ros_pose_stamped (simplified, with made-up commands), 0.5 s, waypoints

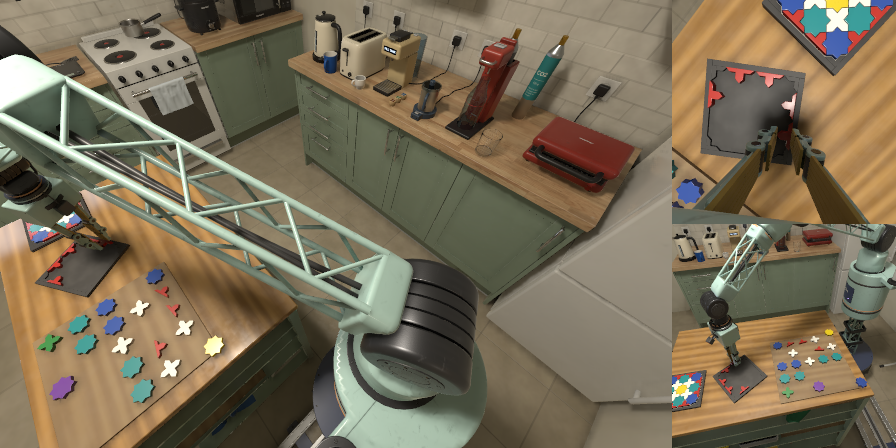R 939 426 55, 0 0 -100, 56 -83 0, 27. Base. Camera 34 161 821, 43 -40 -81, -68 -73 0
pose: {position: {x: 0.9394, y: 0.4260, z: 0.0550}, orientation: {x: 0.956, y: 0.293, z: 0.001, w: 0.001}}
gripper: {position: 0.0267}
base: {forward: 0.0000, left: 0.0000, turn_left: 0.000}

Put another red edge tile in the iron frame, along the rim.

pose: {position: {x: 0.9393, y: 0.4260, z: 0.0469}, orientation: {x: 0.956, y: 0.293, z: 0.001, w: 0.000}}
gripper: {position: 0.0160}
base: {forward: 0.0000, left: 0.0001, turn_left: 0.000}
